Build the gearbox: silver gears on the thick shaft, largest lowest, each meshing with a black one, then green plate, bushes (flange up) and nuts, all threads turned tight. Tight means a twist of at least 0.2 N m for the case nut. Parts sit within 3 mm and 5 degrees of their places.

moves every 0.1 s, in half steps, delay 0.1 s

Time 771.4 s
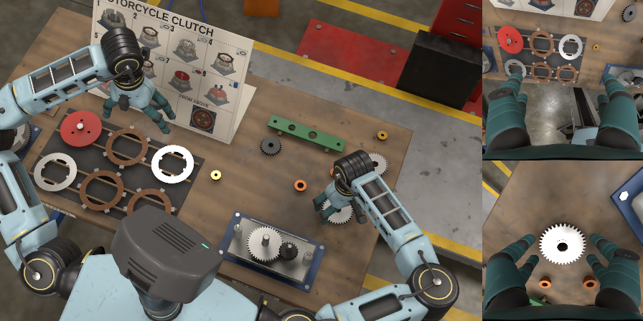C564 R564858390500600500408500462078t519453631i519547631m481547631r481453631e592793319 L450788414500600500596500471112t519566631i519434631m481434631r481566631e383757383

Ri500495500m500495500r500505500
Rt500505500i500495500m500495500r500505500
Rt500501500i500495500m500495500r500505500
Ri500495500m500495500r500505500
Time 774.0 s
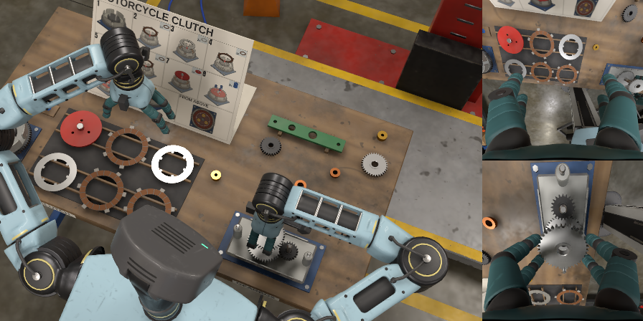C564 R519837366501600500461500408063t519461631i519541631m481539631r481462631e587786331 L449788414500600500596500471112t519566631i519434631m481434631r481566631e383757383

R499498498
hold
hold
hold
R497502500500506500500
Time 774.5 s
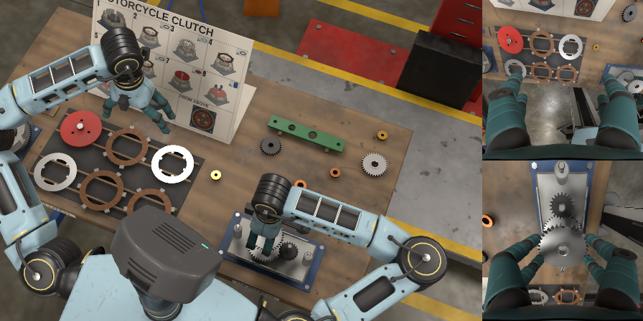C564 R519838365500600500462500407063t519461631i519541631m481539631r481462631e587786331 L449788414500600500596500471112t519566631i519434631m481434631r481566631e383757383

R498508501502512499500
R498516501502514499500
R498522501500510500500
R499534498
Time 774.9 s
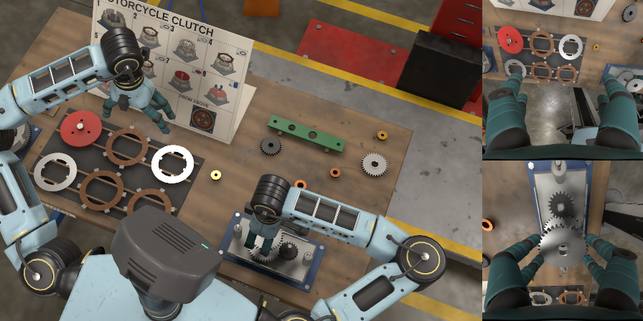C564 R518840366501600500457500410063t519461631i519541631m481539631r481462631e586787332 L449788414500600500596500471112t519566631i519434631m481434631r481566631e383757383

R499542498
R499544498
R499540498
R499534498
